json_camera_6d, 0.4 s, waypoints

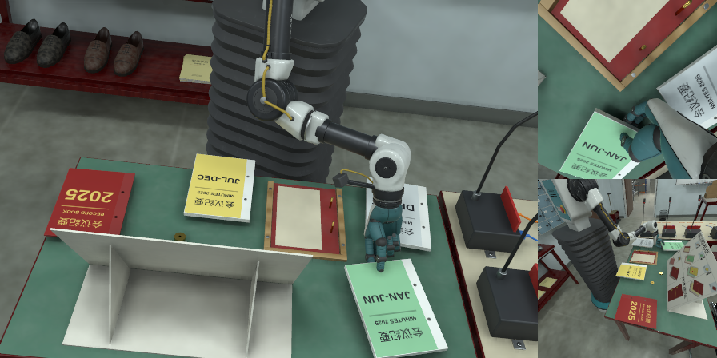R 234 187 1266, 6 94 -33, -8 33 94, 5, tips 17 42 120, 23 61 123, 6 63 123, -9 40 59, -21 40 53. Base. Camera 991, 11 -74 -66
{"arm": {"position": [0.234, 0.187, 1.266], "rotation": [-0.995, 0.027, -0.095, -0.080, 0.334, 0.939], "gripper": 0.005, "thumb": [0.017, 0.042, 0.120], "index": [0.023, 0.061, 0.123], "middle": [0.006, 0.063, 0.123], "ring": [-0.009, 0.040, 0.059], "little": [-0.021, 0.040, 0.053]}, "base": [0.000, 0.000, 0.000]}

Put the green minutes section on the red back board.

{"arm": {"position": [0.236, 0.183, 1.264], "rotation": [-0.976, 0.054, -0.211, -0.167, 0.436, 0.884], "gripper": 0.000, "thumb": [0.019, 0.070, 0.105], "index": [0.021, 0.044, 0.116], "middle": [0.005, 0.044, 0.114], "ring": [-0.010, 0.041, 0.057], "little": [-0.021, 0.041, 0.052]}, "base": [0.000, 0.000, 0.000]}
